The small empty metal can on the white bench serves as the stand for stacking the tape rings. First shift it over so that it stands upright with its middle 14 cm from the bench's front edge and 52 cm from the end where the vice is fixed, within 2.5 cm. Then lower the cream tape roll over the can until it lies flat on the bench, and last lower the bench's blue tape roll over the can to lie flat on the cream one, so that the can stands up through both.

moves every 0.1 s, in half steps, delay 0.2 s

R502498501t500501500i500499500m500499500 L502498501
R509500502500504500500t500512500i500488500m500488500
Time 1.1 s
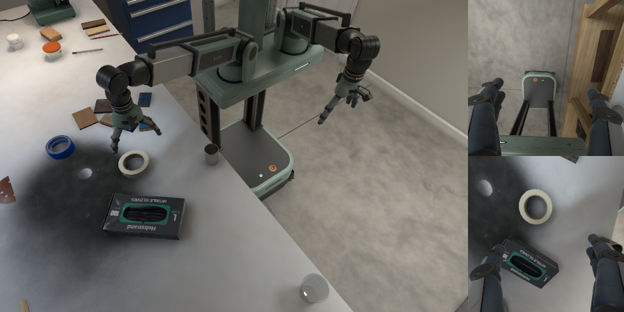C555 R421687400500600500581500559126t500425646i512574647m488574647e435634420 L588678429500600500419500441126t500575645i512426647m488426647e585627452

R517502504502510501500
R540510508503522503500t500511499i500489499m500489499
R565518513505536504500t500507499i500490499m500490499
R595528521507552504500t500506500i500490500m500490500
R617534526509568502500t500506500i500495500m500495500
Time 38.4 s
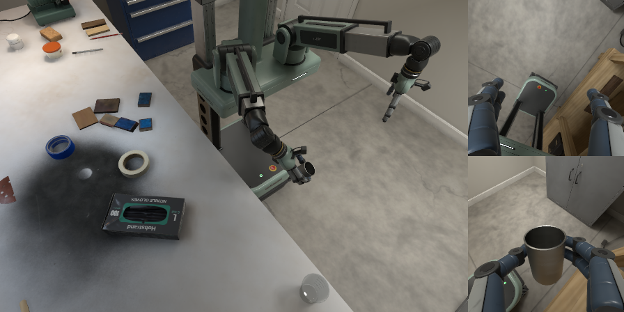C555 R563721392572569489484500401045t500468645i512530647m488531646e515680424 L647693452500600500456500410126t500575645i512426647m488426647e634642471

R424464435492542475500
R419468434491540477500
R417470435488540477500
R412474433487540478500
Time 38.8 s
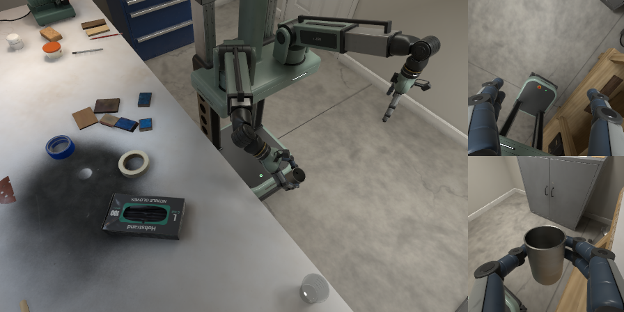C555 R551714381576557469462500408045t500468645i512530647m488531646e503681425 L647693452500600500456500410126t500575645i512426647m488426647e634642471

R408478432487540478500
R404484431487538481500
R401490432486538483500
R396496431486536483500
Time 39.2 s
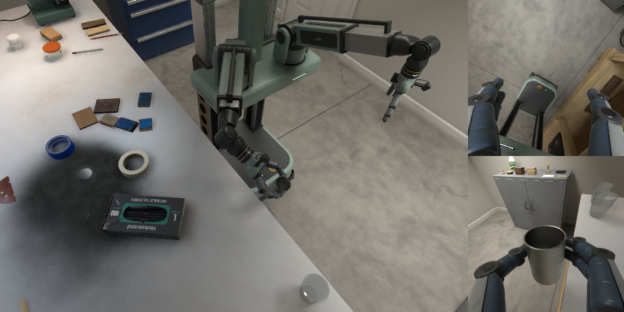C555 R536710369573545448442500418045t500468645i512530647m488531646e493684426 L647693452500600500456500410126t500575645i512426647m488426647e634642471

R394504431485536484500
R389512430486534486500
R391524434486530488500
R397536442489526491500
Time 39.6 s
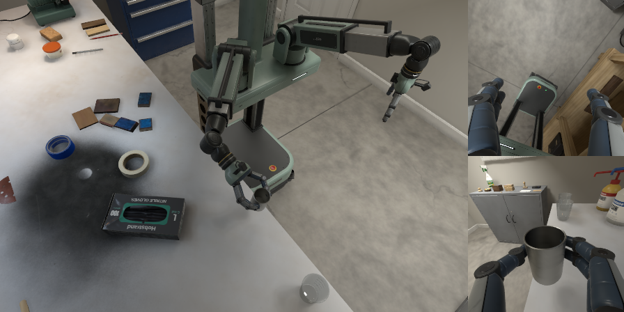C555 R518711357565533432427500431045t500468645i512530647m488531646e483689423 L647693452500600500456500410126t500575645i512426647m488426647e634642471

R415548454491518495500
R439558467494512498500
R464556480
R484546491
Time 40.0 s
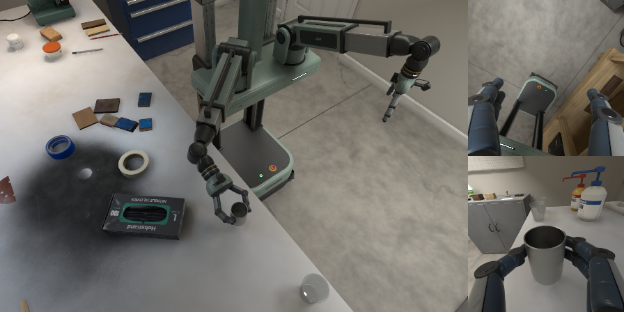C555 R503718348558527423420500440045t500468645i512530647m488531646e475698419 L647693452500600500456500410126t500575645i512426647m488426647e634642471

R496530499500502500500
R500518500
hold
hold
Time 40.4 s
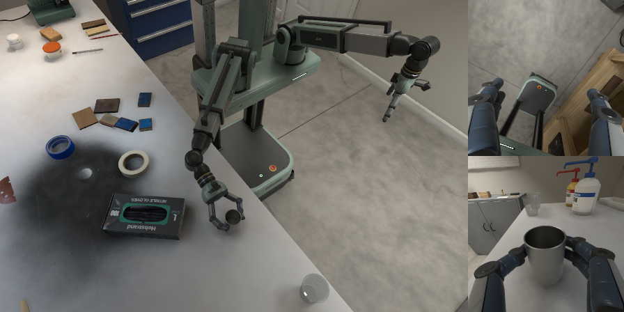C555 R501724347557526422419500441045t500468645i512530647m488531646e473704418 L647693452500600500456500410126t500575645i512426647m488426647e634642471

R502498501
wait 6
R502496501t500506499i500495499m500494499
Rt500501500i500499500m500499500
Rt500498500i500502500m500502500
R502496501t500496500i500505500m500504500
